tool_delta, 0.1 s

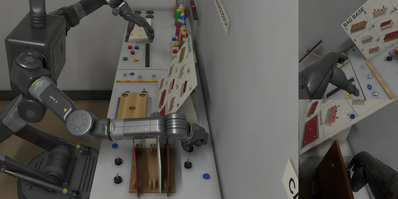R 136 844 871, 5 100 6, 66 -8 74, 0, tips 18 36 106, 19 53 107, 6 43 72, -10 40 64, -22 39 58. L -63 667 1409, 0 100 0, -100 0 3, 96, tips 15 12 123, 21 -106 124, 4 -106 125, -13 -107 122, -28 -104 102. Base. Camera 862, -1 58 81, 100 2 0

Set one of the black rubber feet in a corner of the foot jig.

R500500498500500500501t500506498i501495497m500500497r500500497l501500498 L500500500 B500500500
